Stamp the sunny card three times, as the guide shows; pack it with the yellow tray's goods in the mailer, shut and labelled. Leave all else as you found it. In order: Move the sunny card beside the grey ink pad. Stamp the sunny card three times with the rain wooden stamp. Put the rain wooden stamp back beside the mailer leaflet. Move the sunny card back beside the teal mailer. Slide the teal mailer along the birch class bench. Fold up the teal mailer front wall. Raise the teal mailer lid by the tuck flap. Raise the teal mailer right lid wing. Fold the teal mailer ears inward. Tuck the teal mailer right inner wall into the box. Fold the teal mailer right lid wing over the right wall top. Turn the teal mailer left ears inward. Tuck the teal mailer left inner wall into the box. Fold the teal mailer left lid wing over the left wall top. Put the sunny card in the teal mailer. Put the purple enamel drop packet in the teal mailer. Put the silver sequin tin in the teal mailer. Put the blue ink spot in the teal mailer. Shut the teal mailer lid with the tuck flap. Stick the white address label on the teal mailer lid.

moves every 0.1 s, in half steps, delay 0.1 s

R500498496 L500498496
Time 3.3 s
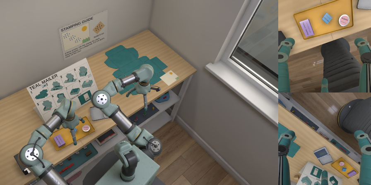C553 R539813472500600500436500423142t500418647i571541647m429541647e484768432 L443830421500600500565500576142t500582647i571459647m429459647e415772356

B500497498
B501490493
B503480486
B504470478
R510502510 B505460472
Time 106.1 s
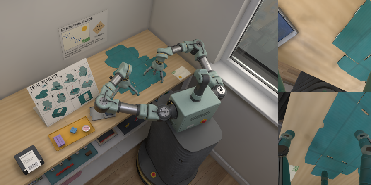C553 R572859563493599508436490576142t500418647i571541647m429541647e641804585 L514862519500600500474500597142t500609627i595445629m405445629e484811456

R502506496t500512500i490494500m510495500 L517446571500488500500
R502510494t500509500i491495500m509495500 L521438597500484500500
R502510496t500506500i490494500m509495500 L524446609498482500500
R502510494t500505500i490494500m509495500 L524460613500482500500
R502510494t500505500i490494500m509495500 L524472615500482500500
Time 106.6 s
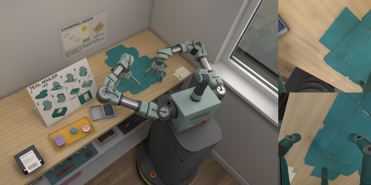C553 R572861562493599508436490576117t500433647i557533647m442533647e640805585 L516853534501600499466501594142t500609627i595445629m405445629e487805471

R502510492t500506500i490494500m509495500 L526484617500482502500
R502510494t500507500i490494500m509495500 L526492619500482502500
R502510494t500508500i490494500m510495500 L526504619500482502500
R502510496t500508499i490494495m510494498 L524514617502482500500
R502510494t500509499i490494491m510494494 L524530613502482500500
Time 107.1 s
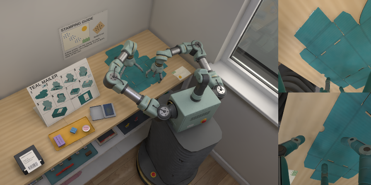C553 R571864561494599508436490576089t500443647i542524647m456526647e640807585 L521850560501600498453502588142t500609627i595445629m405445629e496800495

R502510494t500508500i489494488m510494490 L522544607502482500500
R502510494t500510499i490494490m511494488 L522562599500480502500
R502510494t500512493i496498494m510494491 L519576589500480502500
R502510494t500512490i497498497m504498495 L519588579502482500500
R502510494t500512488i497499499m503498498 L514586564502484500500
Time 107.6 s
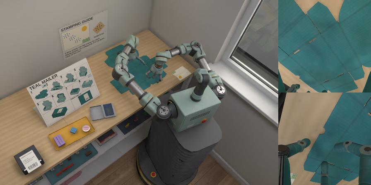C553 R571867560493599508436490576055t500457645i527515634m472516635e639809585 L525861583501600498441502581142t500609627i595445629m405445629e508806516

R502508494t500510494i498499499m502499499 L509558538
R502508494t500508499i491495495m510494495
R502508492t500496504i499499500m501499500
R502508492t500498499 L504496498
Rt500500496
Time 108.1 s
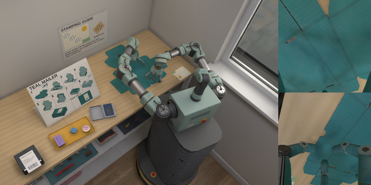C553 R571869559493599508436490576038t500469637i522512631m479512631e638811585 L527872592501600498435502576142t500609627i595445629m405445629e513814523

Rt500504496i502501501
Rt500503498i495497498m505497498 L502498498
Rt500499500i501500500m500501500
Rt500501499m499501500
Rt500501500i503502501
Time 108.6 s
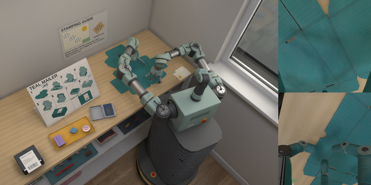C553 R571870559493599508436490576036t500471633i521512632m479512632e638811585 L527872592501600499436502576142t500609627i595445629m405445629e513814523

hold
R504498500 L504496500
L506496500
hold
hold
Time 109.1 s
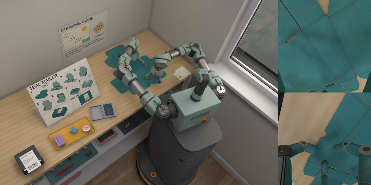C553 R571870559493599508436490576040t500472633i524514632m476514632e638811585 L527872592501600499436502576142t500609627i595445629m405445629e513814523

hold
R502512498 L504518498
R502524498 L504538498
R504524498 L504544498
R502512500 L502534498
L502522498
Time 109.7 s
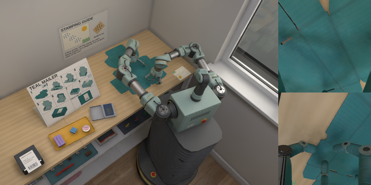C553 R571873559494599508436490576040t500472633i524514632m476514632e638813586 L528877592501600498436502576142t500609627i595445629m405445629e513817523

L504520496
L504520496
L506526494
L506530492t500498500
L508536492t500498501
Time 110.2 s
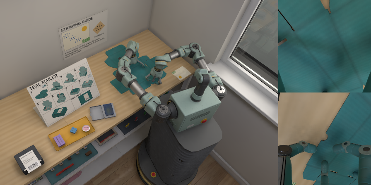C553 R572874558493599508436490576040t500472633i524514632m476514632e638813586 L528880592501600500435501576142t500610626i597445628m404445628e512819523

L508540490
L510542488i498500502
Li497500502m502501502
Lt500498501i496500503m503501502
hold
Li495500503m503501502
Lt500497501i495500504
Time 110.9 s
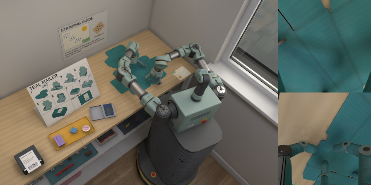C553 R572874559493599508436490576040t500472633i524514632m476514632e638813586 L528880592501600500435500576142t500610626i598445627m404445628e512820523

Li494500504
hold
Li493500504m503501502
R500500502
Li493500504
Li493500504
R500498500 Lt500497501
Li493500504
hold
R500506500 Li492500505m504501503
R500520500
R500530500 Lt500498502
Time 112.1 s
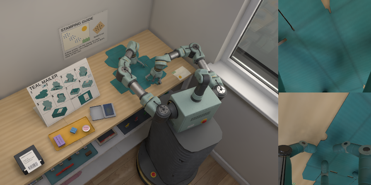C553 R571874559493599508436490576040t500472633i524514632m476514632e638814586 L528880592500600500436500576142t500609627i597445628m404445628e512819523

R500526500
R498516504 Li491500505m505500503
R492506510
R489502514 Lt500497502
R487500516
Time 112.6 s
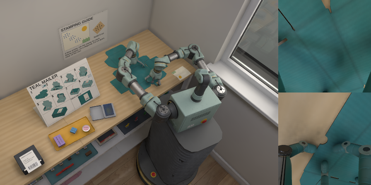C553 R571879560493599508436490576040t500472633i524514632m476514632e638817586 L528880592501600499436501577142t500610627i596445628m403446628e512819523

R489500516 Lm506499503
R489500514
R491498514 Li491499505
R492498510t500507498 Lt500496502
R494496510502502502500t500509498 Lm506498503
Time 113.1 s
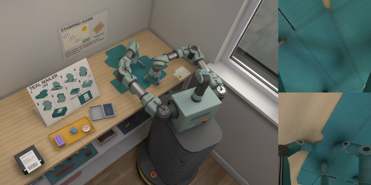C553 R569878561494600507436491576045t500465634i524514632m476514632e637816586 L528880592501600499436501577142t500610627i596446628m404446628e513820524

R494494508t500511497e502508502
R494492508t500512496e504502502 L508544490
Rt500514495e500502500 Li490499505
Rt500515494 Lt500496502m507498503
Rt500516493
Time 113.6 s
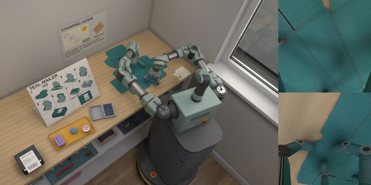C553 R569877561494600507436490576044t500466635i524514632m476514632e637816586 L528880592501600500436501576142t500609627i596445628m404445628e513820524

Rt500517492 Li490498505
Rt500517492
R490498512t500518491
R489498516t500519490
R487494518
R487490518502500504500t500520489 Li489498505m507497503
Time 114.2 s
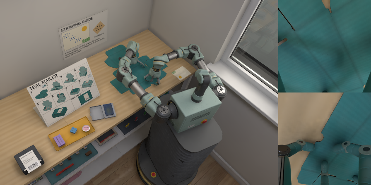C553 R569877561494600507436491576044t500467635i524514632m476514632e637816586 L528880592501600500436501576142t500609627i596445628m404445628e513820524

R487486518t500521488
R487484518t500522487 Lt500496503
R485482519t500523487
R485480521504502504500t500524486
R483478521 Lt500496503i489497505
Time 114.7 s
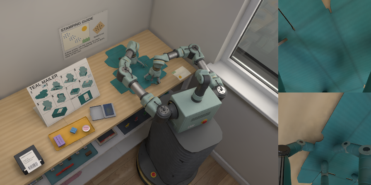C553 R569875561494600507436491576044t500467635i524514632m476514632e637815585 L528880592501600499435501576142t500610627i596445628m404445628e513820524

R481478523t500525485
R481476525504500506500t500525484
R479474525506500506500t500525484
R477474527 Lt500495503m508496503
R477480529
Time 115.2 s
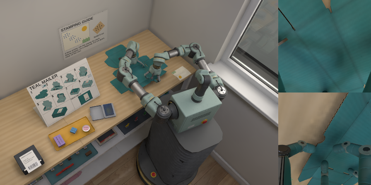C553 R569870562494600507435490576040t500473629i524514632m476514632e637811585 L528880592501600499435501576142t500610627i596445628m404445628e513820524

R483484523502502502500t500504501
R489476514t500487510
R492478510t500483512
R494488506502500502500t500485509 Lt500496503
Rt500492505
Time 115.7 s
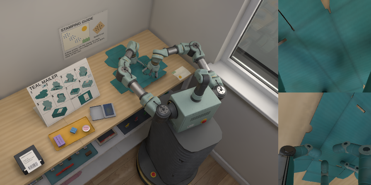C553 R564866567492599510436487576034t500481628i524514632m476514632e636808584 L528880592500600500435500576142t500609627i596444628m404444628e512820524

R500498500t500496502 Li488498506m507498504
hold
hold
R523510473506500506500 Li488499506
R542524450512500510500e520520513
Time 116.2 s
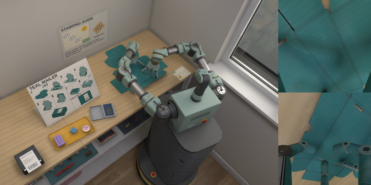C553 R564865567491599511436486576040t500472632i524514632m476514632e636808584 L528880592500600500436500576142t500609627i596444628m404444628e512819523

R546546444514500511500 Lm509499505
R531558463512500512500
R512550488508500508500 Li489499506
R498532504 Lm509498505
R489512516
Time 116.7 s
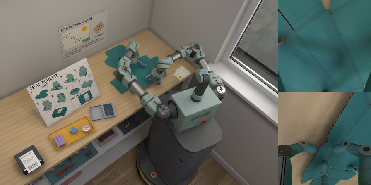C553 R571874559484597519438475574040t500472632i524514632m476514632e639813586 L528880592500600499436501577142t500609627i595444628m404445628e513819524

R483504521
R483500523
R485494519 Lm510498505
R489484514
R490474512
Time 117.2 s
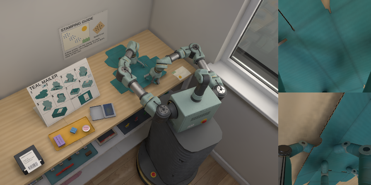C553 R567876564483597520438474574041t500471633i524514632m476514632e638814586 L528880592500600500436501576142t500609627i596444628m404445628e512819523

R489466514 Li488500507
R487462518498500498500
R481464523496500498500t500503499 Lt500495504
R479468527496500496500 Lm510498505
R475472531496500496500
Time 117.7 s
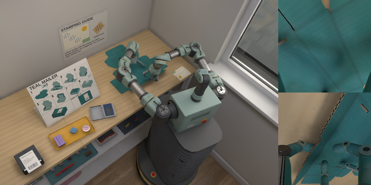C553 R565870567484597519438475574042t500469634i524514632m476514632e638810585 L528880592501600500435501576142t500609627i596445628m404445628e512819523

R473476533496500496500t500506496
R471484535t500507496
R471492537e484508495
R469500539498500500500t500507496
R469506537t500508496
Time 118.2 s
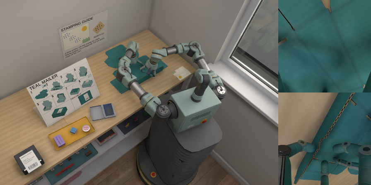C553 R559866573486598516437479575042t500469634i524514632m476514632e635808583 L528880592501600500435501576142t500610627i596445628m404445628e512820523

R471514537
R477518531t500506497 Li487499507
R494508510t500504498
R513492486 Lt500494504
R529484465498500498500t500501500
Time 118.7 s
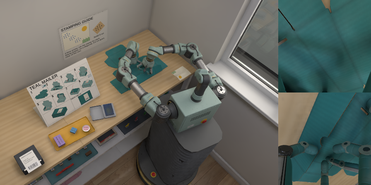C553 R554868579486598515437479575038t500476630i524514632m476514632e632810582 L528880592501600500435501576142t500610627i596445628m404445628e512819524

R536488457496500496500t500500501
R533496461t500498502
R527502469500500500500t500498502
R523508473t500498502
R521512475500500500500t500498502
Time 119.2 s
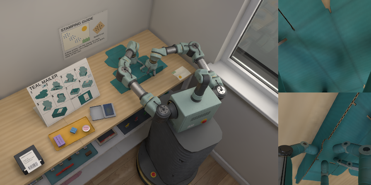C553 R560866572488598514437481575038t500475631i524514632m476514632e635808583 L528880592501600500435501576142t500609627i596445628m404445628e512820523

R515510481498500498500t500498502
Rt500498501 Li486499507
Rt500499500
R502500500
hold
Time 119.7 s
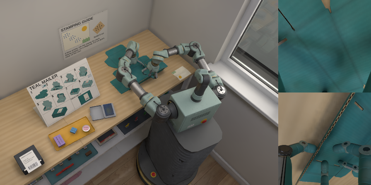C553 R563868569488598514437481575040t500472633i524514632m476514632e636809584 L528880592501600500435501576142t500609627i596445628m404445628e512819523

R502494500 L508542490i486499507
R502456502498504500500e502480496 L504532494
R504418506498508500500e506456490 L500522498
R510414512496522502500 L500520500i487499507
R517442517494534502500 L500522494t500494504i488500507
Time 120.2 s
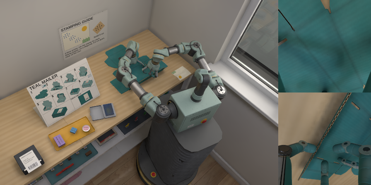C553 R563862569488598514438482577041t500472633i524514632m476514632e637806584 L528880592501600499435501576142t500609627i594444629m405444629e513819524

R523476523490544502500 L495522476t500495504i490501506
R523488527490546500500 L486522452m506501504
R523492525490546500500 L480522433i491501506
R523492521492546500500 L475522423500500500500t500496504i493501505m505501504
R521492519492548500500 L479524421i494501505m505501504
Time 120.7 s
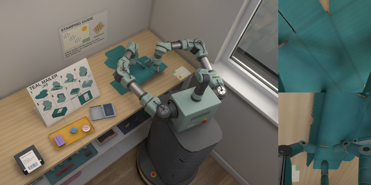C553 R568854574491599511464487592040t500472633i524514632m476514632e641802584 L527880588501600499436501577142t500608627i590442631m407443629e509819520

R523494523492548500500 L485522422i496502504m504502504
R521494525492548500500 L497522424i497503504
R521494525492546500500 L507524424t500497502i498504503
R515494523494546500500e506510506 L521524425m505503504
R509494522494546498500e500512504 L529524427i499504502
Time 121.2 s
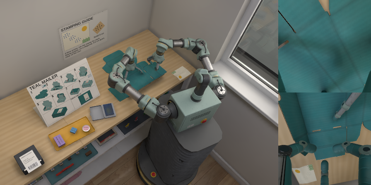C553 R573853579493600507499493600040t500472633i524514632m476514632e645803586 L525880573500600499436501577142t500608628i591442631m406444629e499819508

R499496520494548498500 L538522431i500504502m504503504
R491494520494548498500 L542522432i500504502m503502503
R481496521494548498500 L544522434i500504502m502501502
R473496521494546498500 L544522434i500503502
R461496517494546498500 L544522434m501501502
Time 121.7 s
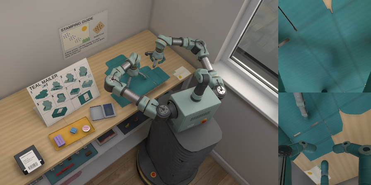C553 R572852584497600504534497594040t500472633i524514632m476514632e644804586 L532880560501600499436501577142t500609627i594445630m407445630e494819500

R453498518496546498500 L542522436m500501501
R447498516496548496500 L532522453i499502501
R447498516498544496500 L519522469m500501500
R462498511498532498500 Li499501501m499501500
hold
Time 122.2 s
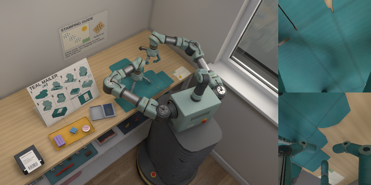C553 R561852588500600500567500574040t500472633i524514632m476514632e629804579 L539880551501600499436501577142t500609627i595447629m406445629e493820498

Li499500501
Li499500501
hold
R502498498 Lt500495504i499499501m501502501
hold
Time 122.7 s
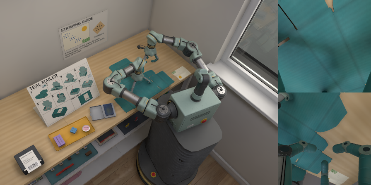C553 R560852589500600500570500571040t500472633i524514632m476514632e629804579 L539880551501600499436501577142t500610627i596446629m404444628e493820498

Li498499501
R504498496
Lt500494504
Li497499502
R502498500 L504520490498500500500
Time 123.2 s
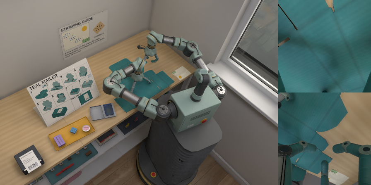C553 R560852588500600500570500571040t500472633i524514632m476514632e629804579 L539880551501600500436501577142t500609627i597445628m404445629e493820498

Li496499502
L504520490
L504520492t500494504i496500503m501500501
R504498500 B500500501
R506498500 L506520494498500500500 B500500502
R508498502500502500500 L508520496i496500503 B500499503
R508498504 L508520496498502498500 B500499504
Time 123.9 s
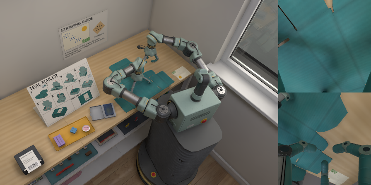C553 R560852588500600500570500572040t500472633i524514632m476514632e629804579 L539880551500600500436500577142t500609627i596444628m403445628e493820498

R510498504 L510520498m503501502 B500499506
R512498506500502500500 L512520500498502498500 B500499507
R514498505500504500500 L512520500498502498500 B500499508
R516498507 L512520502498504500500m502501502 B499499508
R516498507500506500500 L512520502i495501504 B499498509
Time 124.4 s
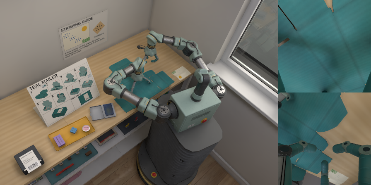C553 R560852589500600500570500572040t500472633i524514632m476514632e629804580 L539880551501600500436501577142t500609627i596444628m404445628e493820497

R518498507 L514520503498504500500 B500498511
R520498509500506500500 L516520505498504498500 B500498512
R520500513500506500500 L516520507498506498500 B500498513
R522500511500506500500 L516520509498506498500m503501503 B499498514
R524498513500506500500 L518520509498506500500t500495504i495501504 B500498515
